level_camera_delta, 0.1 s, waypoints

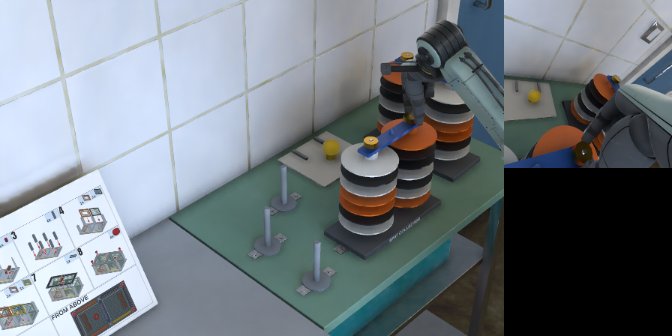R 312 959 1502, 0 100 0, 2 0 100, 9, tips 6 36 147, 22 76 150, 8 53 76, -14 52 68. Base. Camera 1213, -2 59 81, 100 3 0

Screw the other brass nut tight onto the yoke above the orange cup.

R496476503499498501511t511490501i498510499m500500507r500499506 B500500499
